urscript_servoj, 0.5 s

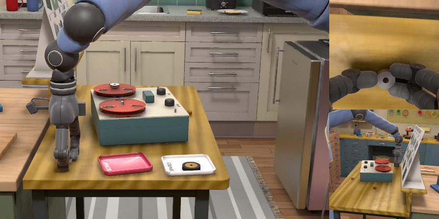R joints 115 -14 -124 69 -59 36 -107, 809 283 2, 0 0 -100, 22 -97 0, 15, tips 0 -20 158, 15 17 160, -15 17 160. Torso joints 550. Base. Camera 355 1443 512, 18 -94 -29, -98 -19 2
servoj([2.0022, -0.2513, -2.1713, 1.2072, -1.0353, 0.6320, -1.8634])
rq_move(230)
set_thumb([0.000, -0.020, 0.158])
set_index([0.015, 0.017, 0.160])
set_middle([-0.015, 0.017, 0.160])
set_torso([0.550])
set_base([0.000, 0.000, 0.0000])

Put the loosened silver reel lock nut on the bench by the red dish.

servoj([1.9997, -0.2532, -2.1731, 1.2034, -1.0337, 0.6331, -1.8660])
rq_move(221)
set_thumb([0.000, -0.024, 0.158])
set_index([0.015, 0.020, 0.159])
set_middle([-0.015, 0.020, 0.159])
set_base([0.000, 0.000, 0.0002])
